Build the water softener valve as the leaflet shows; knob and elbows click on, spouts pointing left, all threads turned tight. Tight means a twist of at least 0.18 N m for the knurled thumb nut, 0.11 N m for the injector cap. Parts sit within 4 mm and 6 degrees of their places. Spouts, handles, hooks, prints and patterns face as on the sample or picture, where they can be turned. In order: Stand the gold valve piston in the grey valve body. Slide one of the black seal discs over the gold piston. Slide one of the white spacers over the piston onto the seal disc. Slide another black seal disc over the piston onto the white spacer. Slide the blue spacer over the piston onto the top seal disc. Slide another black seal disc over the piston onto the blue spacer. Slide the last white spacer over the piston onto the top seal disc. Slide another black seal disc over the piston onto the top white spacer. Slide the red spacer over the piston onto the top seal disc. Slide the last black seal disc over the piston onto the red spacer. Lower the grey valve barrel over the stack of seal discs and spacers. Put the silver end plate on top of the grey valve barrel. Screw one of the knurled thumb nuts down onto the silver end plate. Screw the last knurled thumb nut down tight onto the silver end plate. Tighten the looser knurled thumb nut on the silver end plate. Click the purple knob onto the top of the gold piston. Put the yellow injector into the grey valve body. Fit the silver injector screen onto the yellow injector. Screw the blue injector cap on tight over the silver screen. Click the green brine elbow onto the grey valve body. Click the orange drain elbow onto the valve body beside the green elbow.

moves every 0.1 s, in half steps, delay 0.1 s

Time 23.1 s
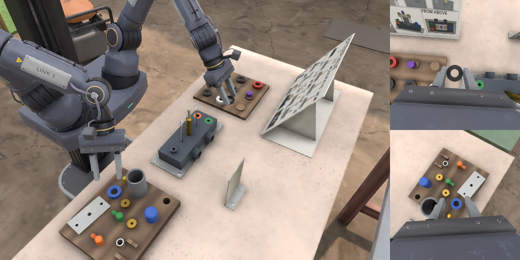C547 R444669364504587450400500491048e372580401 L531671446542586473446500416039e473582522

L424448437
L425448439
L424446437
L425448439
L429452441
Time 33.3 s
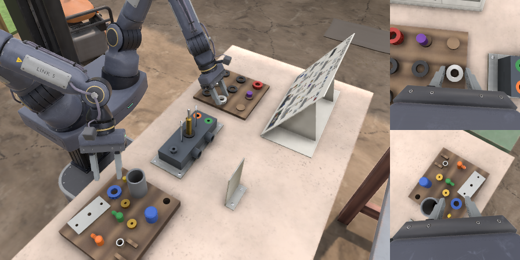C547 R444669364504587450400500491048e372581401 L529691469542587473446500416039e471581524

hold
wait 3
L498482501
L497462499
L490444488
L481438471
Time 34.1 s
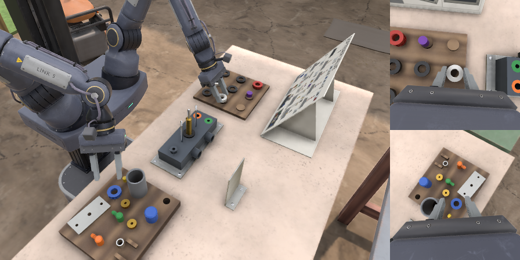C547 R444669364504587450400500491048e372581401 L529687469542587473446500416039e470581527

L469438449
L458440432
L453440423
L449438421
L450440423
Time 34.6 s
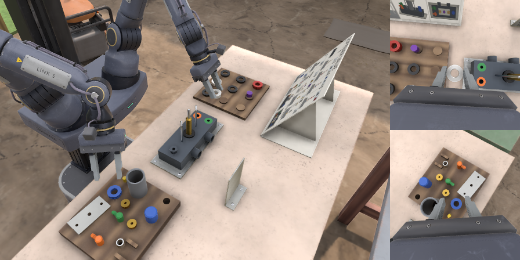C547 R444669364504587450400500491048e372581401 L521671454542587473446500416039e464578528

L453442423
L452442422
L453440423
L452442426
L453448428
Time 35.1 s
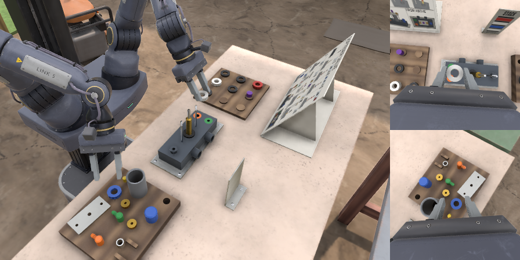C547 R444669364504587450400500491048e372581401 L508655433542587473446500416039e463578520

L462476441
L472506456
L485522477
L496524493
L499516503
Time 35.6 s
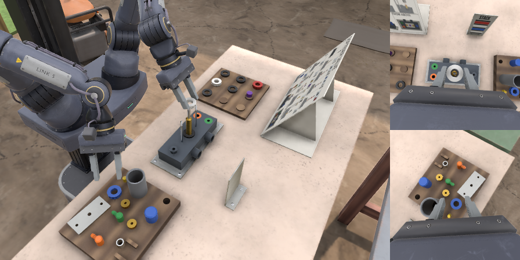C547 R443669364504587450400500491048e372581401 L499652419542587473446500416039e463579508

hold
L499500503
hold
L498502501
L497512502
L498524504
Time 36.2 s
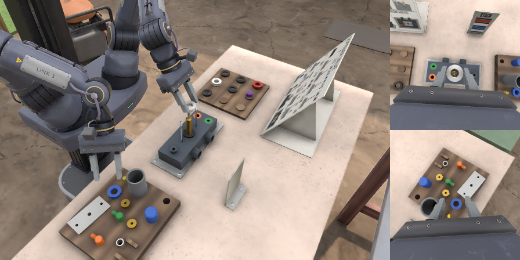C547 R443669364504587450400500491048e372581401 L499653419542587473446500416039e463579508

L498536504
L498540504
L498534504
L499524503
L498518501
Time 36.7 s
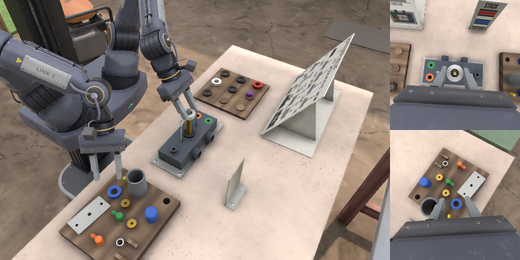C547 R444669364504587450400500491048e372581401 L499663419542587473446500416039e464580505

L498518501
L499530503
L499544503
L499556503e499508469
L498560501
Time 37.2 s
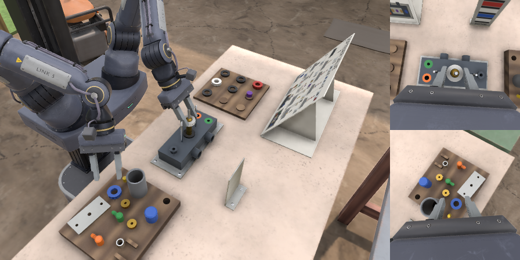C547 R443669364504587450400500491048e372581401 L499671419542587473446500416039e465581502

L498550501
L499536503
L499516503
L499504503
hold
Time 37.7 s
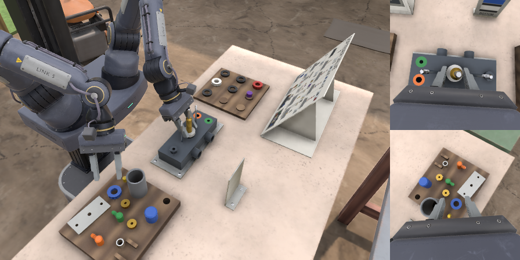C547 R443669364504587450400500491048e372580401 L499682419542587473446500416039e465583496

hold
L499502503500500500510
L499502503500500500506
hold
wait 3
L494492506
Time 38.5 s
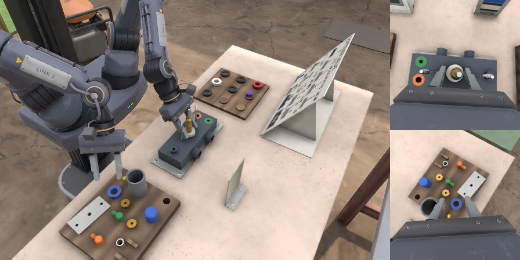C547 R444669364504587450400500491048e372581401 L499683419542587473446500416045e465584496

L483480511
L474466519
L469456532
L478464547
L499478565
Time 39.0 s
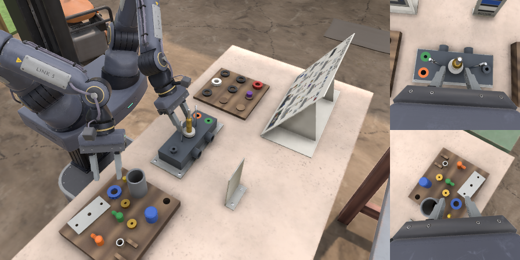C547 R443669364504587450400500491048e372580401 L494676423542587473446500416045e462580502

L522496581500500500510
L535506591
L539512596
L540512595
L541512597
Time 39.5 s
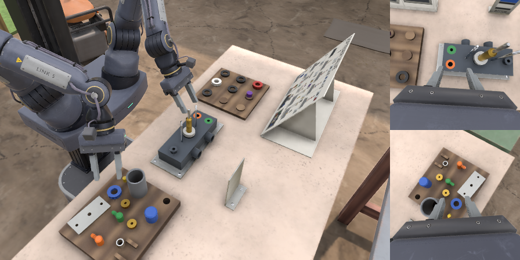C547 R444669364504587450400500491048e372580401 L499675444542586473446500416055e460577520

L542512594
L539512594
L537510590
L534510583
L531510570
